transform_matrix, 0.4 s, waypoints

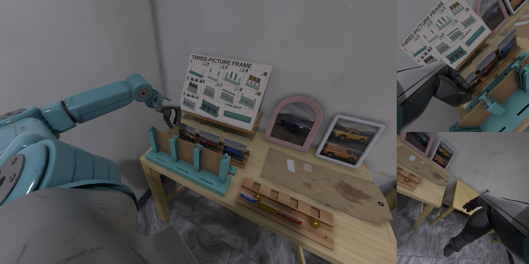R 396 -334 283, 0 0 -100, 100 0 0, 96, tips 15 -12 123, 21 106 124, 4 106 125. L 383 549 204, 2 -4 -100, -97 -25 -1, 14, tips 15 -32 124, 21 -60 125, 4 -60 125. Base. Head 51 39. Camera 119 66 605, 49 60 -63, 77 -64 0
right matrix: 0.000 1.000 0.000 0.396 1.000 0.000 -0.001 -0.334 -0.001 0.000 -1.000 0.283; gripper: 0.096; thumb: 0.015 -0.012 0.123; index: 0.021 0.106 0.124; middle: 0.004 0.106 0.125
left matrix: 0.249 -0.968 0.019 0.383 -0.968 -0.250 -0.037 0.549 0.040 -0.009 -0.999 0.204; gripper: 0.014; thumb: 0.015 -0.032 0.124; index: 0.021 -0.060 0.125; middle: 0.004 -0.060 0.125
base: 0.000 0.000 0.000
head: 0.883 0.688

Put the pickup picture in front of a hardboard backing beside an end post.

right matrix: 0.000 1.000 0.000 0.395 1.000 0.000 0.000 -0.334 0.000 0.000 -1.000 0.283
left matrix: 0.300 -0.951 0.078 0.483 -0.954 -0.299 0.017 0.490 0.007 -0.079 -0.997 0.204; gripper: 0.009; thumb: 0.015 -0.033 0.124; index: 0.021 -0.061 0.125; middle: 0.004 -0.061 0.125
